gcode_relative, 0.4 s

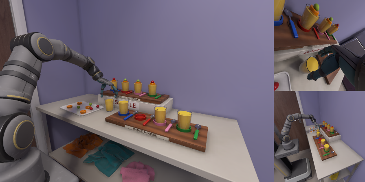R 542 125 95, 0 0 -100, 50 -87 0, 70, tips 12 -2 105, 20 80 106, 5 81 106. Base. Camera -1 -400 283, 84 50 -21, 52 -86 0

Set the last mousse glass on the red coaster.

G91 G1 X0.2 Y-0.4 Z-11.0 A0.0 B0.0 C-0.5 S64.7
M100 (thumb) -0.1 1.9 0.0
M100 (index) 0.0 -1.2 0.0
M100 (middle) 0.1 -1.4 0.0
